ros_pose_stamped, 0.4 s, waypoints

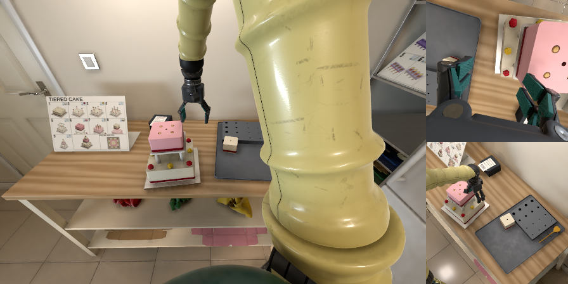R 660 -367 256, 1 1 -100, 67 74 1, 90. Base. Head -37 38. Camera 119 -53 615, 62 -48 -62, -61 -80 0
pose: {position: {x: 0.6602, y: -0.3675, z: 0.2557}, orientation: {x: 0.357, y: 0.934, z: 0.007, w: 0.001}}
gripper: {position: 0.0899}
base: {forward: 0.0000, left: 0.0000, turn_left: 0.000}
head: {pan: -0.651, tilt: 0.668}

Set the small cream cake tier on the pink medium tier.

pose: {position: {x: 0.6396, y: -0.4965, z: 0.1921}, orientation: {x: 0.366, y: 0.931, z: 0.000, w: 0.001}}
head: {pan: -0.649, tilt: 0.668}
